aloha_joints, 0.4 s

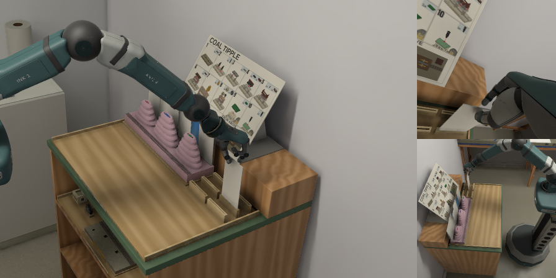R joints 14 54 77 7 7, 764 -162 203, 11 4 -99, 94 -34 9, 6, tips 15 31 124, 15 62 126, 7 43 74. Torso joints 807. Camera -8 -1338 1161, 42 73 -54, 89 -46 7
[0.252, 0.935, 1.347, 0.121, 0.116, 0.07, 0.015, 0.031, 0.124, 0.015, 0.062, 0.126, 0.007, 0.043, 0.074, 0.807]

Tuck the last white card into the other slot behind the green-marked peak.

[0.251, 0.955, 1.346, 0.103, 0.116, 0.00, 0.015, 0.038, 0.124, 0.017, 0.054, 0.126, 0.007, 0.043, 0.073, 0.807]
